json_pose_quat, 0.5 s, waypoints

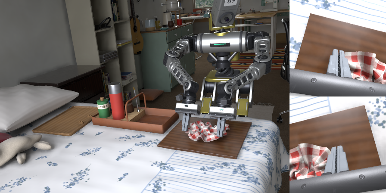R 671 -66 52, 55 -4 -84, -6 -100 0, 2. L 697 104 53, 55 -4 -84, -6 -100 0, 2. Base. Camera 1878 351 641, -85 -43 -30, -42 90 -11
{"right": {"position": [0.671, -0.066, 0.052], "rotation": [0.010, 0.958, -0.030, 0.286], "gripper": 0.002}, "left": {"position": [0.697, 0.104, 0.053], "rotation": [0.010, 0.957, -0.031, 0.287], "gripper": 0.002}, "base": [0.000, 0.000, 0.000]}

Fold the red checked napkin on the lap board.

{"right": {"position": [0.672, -0.066, 0.065], "gripper": 0.003}, "left": {"position": [0.697, 0.104, 0.065], "rotation": [0.010, 0.958, -0.031, 0.286], "gripper": 0.003}}
